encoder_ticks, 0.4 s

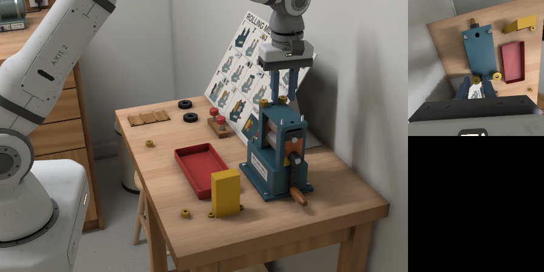R joints -23 36 79 0 66 106, 626 244 1057, 0 0 -100, -99 -14 0, 29. Torso joints 528. Base. Camera 396 -794 1551, 4 87 -49, 100 -6 -3
1782,2455,2945,2048,2795,3249,29,528,0,0,2048

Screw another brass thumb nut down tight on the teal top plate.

1748,2420,2973,2048,2801,3215,32,528,0,0,2048
